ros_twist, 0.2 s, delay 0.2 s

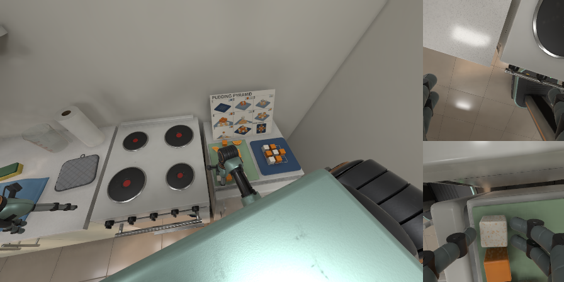R 371 -194 43, -1 10 -99, 95 -31 -4, 39, tips 0 -28 146, 12 27 146, -12 28 146. L 419 458 244, 0 0 -100, 0 -100 0, 126, tips 0 75 145, 12 -74 147, -12 -74 147. Base. Head -24 54. Camera 120 -28 791, 54 -24 -81, -41 -91 0

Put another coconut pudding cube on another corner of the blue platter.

right_twist: {linear: {x: 0.000, y: 0.000, z: 0.000}, angular: {x: 0.00, y: 0.00, z: 0.00}}
right_gripper: {position: 0.033}
right_thumb: {thumb_x: 0.000, thumb_y: 0.021, thumb_z: 0.000}
right_index: {index_x: 0.000, index_y: -0.021, index_z: 0.000}
right_middle: {middle_x: 0.000, middle_y: -0.021, middle_z: 0.000}
left_twist: {linear: {x: 0.000, y: 0.000, z: 0.000}, angular: {x: 0.00, y: 0.00, z: 0.00}}
left_gripper: {position: 0.126}
left_thumb: {thumb_x: 0.000, thumb_y: 0.000, thumb_z: 0.000}
left_index: {index_x: 0.000, index_y: 0.000, index_z: 0.000}
left_middle: {middle_x: 0.000, middle_y: 0.000, middle_z: 0.000}
cmd_vel: {linear: {x: 0.000, y: 0.000}, angular: {z: 0.00}}
head: {pan: 0.00, tilt: 0.00}
